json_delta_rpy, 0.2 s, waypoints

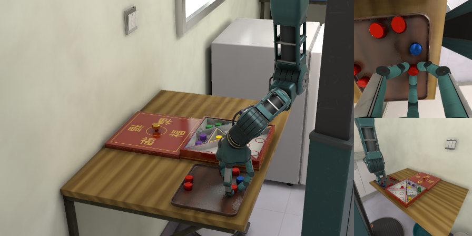R 132 155 21, 0 0 -100, -96 29 0, 22, tips 0 -18 153, 17 10 153, -17 10 153. Base. Camera -495 1176 820, 57 -70 -43, -79 -61 -4

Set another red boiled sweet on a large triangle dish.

{"arm": {"position": {"x": -0.6, "y": 0.8, "z": 3.9}, "grip": 0.04, "thumb": {"thumb_x": 0.0, "thumb_y": 8.2, "thumb_z": -4.4}, "index": {"index_x": -10.1, "index_y": -6.1, "index_z": -5.3}, "middle": {"middle_x": 9.8, "middle_y": -5.9, "middle_z": -5.4}}}
